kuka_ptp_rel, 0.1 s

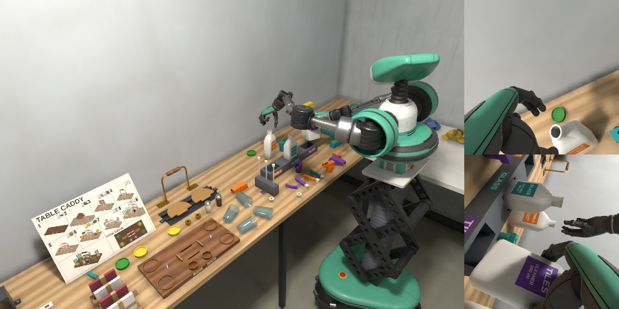R joints 69 60 -89 122 3 -43 11, 536 -137 190, 80 -29 -53, 36 93 4, 77, tips 15 1 125, 24 92 125, 6 93 125, -10 43 56, -22 41 51. L joints 97 16 -100 59 64 -65 64, 681 80 225, 0 0 -100, -98 -21 0, 59, tips 15 -10 124, 23 -83 126, 6 -83 126, -10 -41 65, -21 -39 59. Torso joints 316. Base. Camera -483 1370 1100, 65 -55 -52, -68 -73 -7

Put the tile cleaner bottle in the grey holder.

R: PTP_REL {A1 -2.01, A2 0.08, A3 0.42, A4 -0.69, A5 -5.59, A6 3.11, A7 1.09}
R: GRIP(61.8)
L: GRIP(58.4)
